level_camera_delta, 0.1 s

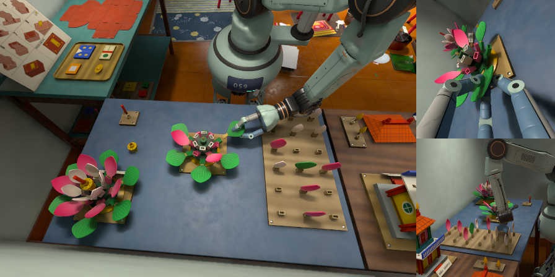R 92 588 378, -91 34 -24, 31 94 14, 0, tips 0 -9 146, 6 4 146, -6 4 146. Base. Camera 652, -1 86 51, 100 1 0

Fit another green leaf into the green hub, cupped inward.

R496502498503497499500t500509495i491493494m507491494 B500500500
